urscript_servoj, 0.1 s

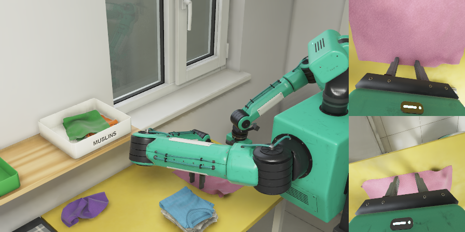R joints 89 37 -120 104 80 -60 -19, 530 -178 793, 0 1 -100, -100 -1 0, 45. L joints 83 23 -112 98 79 -67 -12, 536 67 793, 0 1 -100, -100 0 0, 44. Torso joints 647. Base. Camera -458 1077 1907, 65 -58 -49, -67 -75 0
servoj([1.5467, 0.6383, -2.0972, 1.8230, 1.3953, -1.0468, -0.3392]) # right
rq_move(152) # right
servoj([1.4506, 0.4073, -1.9575, 1.7046, 1.3809, -1.1653, -0.2125]) # left
rq_move(152) # left
set_torso([0.647])
set_base([0.000, 0.000, 0.0000])

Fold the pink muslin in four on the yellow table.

servoj([1.5427, 0.6370, -2.0974, 1.8169, 1.3962, -1.0445, -0.3436]) # right
servoj([1.4466, 0.4057, -1.9595, 1.7003, 1.3782, -1.1628, -0.2132]) # left
set_base([0.000, 0.000, -0.0003])
